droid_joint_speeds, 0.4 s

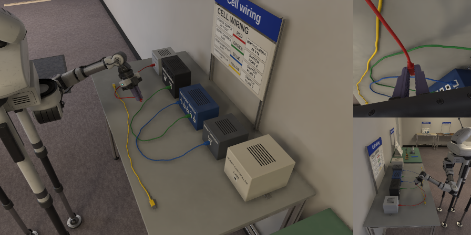R joints -89 71 74 115 -97 -88 33, 663 151 75, 25 -44 -86, 86 52 -2, 12. Torso joints 616. Base. Camera 376 -1055 999, 29 70 -66, 92 -38 0

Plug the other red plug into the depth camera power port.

[0.01, 0.06, -0.01, -0.23, 0.24, 0.16, -0.43, 1.00, -0.001, 0.000, 0.000, 0.000]
